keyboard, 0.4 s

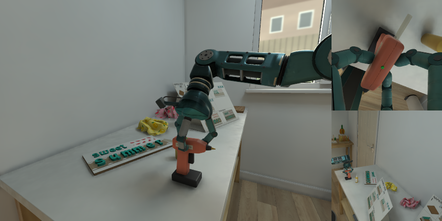R 61 186 423, -12 99 7, 50 0 87, 31, tips 0 -30 137, 18 10 136, -18 11 135. Base. Camera 287, -1 19 98, 100 3 0

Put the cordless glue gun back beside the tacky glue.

> r14 w1 e4 x15 index 0 -1 0
